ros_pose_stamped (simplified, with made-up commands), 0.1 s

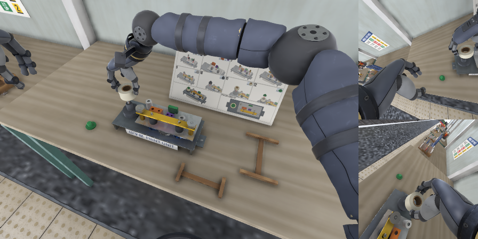R 574 165 1004, -1 -1 -100, 36 93 -1, 49, tips 16 13 124, 24 77 126, 6 77 126, -10 43 56, -22 42 51. L 469 352 1132, 0 0 -100, -98 -18 0, 36, tips 15 -21 124, 24 -72 125, 6 -72 125, -10 -40 66, -21 -39 60. Base. Head 0 50. Camera 138 -9 1374, 64 0 -77, 0 -100 -1
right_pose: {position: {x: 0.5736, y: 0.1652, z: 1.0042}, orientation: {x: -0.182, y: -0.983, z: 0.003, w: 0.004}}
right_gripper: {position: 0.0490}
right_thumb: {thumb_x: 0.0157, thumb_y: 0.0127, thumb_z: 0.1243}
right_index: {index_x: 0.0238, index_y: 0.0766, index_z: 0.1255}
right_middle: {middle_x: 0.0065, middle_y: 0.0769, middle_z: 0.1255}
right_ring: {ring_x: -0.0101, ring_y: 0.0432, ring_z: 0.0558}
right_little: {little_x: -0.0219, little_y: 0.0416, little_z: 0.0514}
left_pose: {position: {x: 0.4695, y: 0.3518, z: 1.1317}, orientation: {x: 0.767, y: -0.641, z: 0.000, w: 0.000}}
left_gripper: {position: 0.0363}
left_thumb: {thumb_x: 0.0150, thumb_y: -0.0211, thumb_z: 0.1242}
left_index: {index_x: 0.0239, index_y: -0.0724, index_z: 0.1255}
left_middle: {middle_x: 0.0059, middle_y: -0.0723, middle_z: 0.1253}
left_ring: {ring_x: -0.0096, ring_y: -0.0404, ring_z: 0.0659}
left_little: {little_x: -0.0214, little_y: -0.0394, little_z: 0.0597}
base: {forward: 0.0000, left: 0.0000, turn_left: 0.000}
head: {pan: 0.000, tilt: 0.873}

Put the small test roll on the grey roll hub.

right_pose: {position: {x: 0.5743, y: 0.1733, z: 0.9858}, orientation: {x: -0.183, y: -0.983, z: 0.001, w: 0.002}}
right_gripper: {position: 0.0343}
right_thumb: {thumb_x: 0.0170, thumb_y: 0.0315, thumb_z: 0.1213}
right_index: {index_x: 0.0228, index_y: 0.0673, index_z: 0.1243}
right_middle: {middle_x: 0.0063, middle_y: 0.0677, middle_z: 0.1234}
right_ring: {ring_x: -0.0103, ring_y: 0.0435, ring_z: 0.0556}
right_little: {little_x: -0.0212, little_y: 0.0407, little_z: 0.0521}
left_pose: {position: {x: 0.4688, y: 0.3524, z: 1.1326}, orientation: {x: 0.767, y: -0.642, z: 0.000, w: 0.000}}
left_gripper: {position: 0.0362}
left_thumb: {thumb_x: 0.0149, thumb_y: -0.0212, thumb_z: 0.1242}
left_index: {index_x: 0.0242, index_y: -0.0724, index_z: 0.1254}
left_ring: {ring_x: -0.0097, ring_y: -0.0402, ring_z: 0.0654}
left_little: {little_x: -0.0212, little_y: -0.0395, little_z: 0.0597}
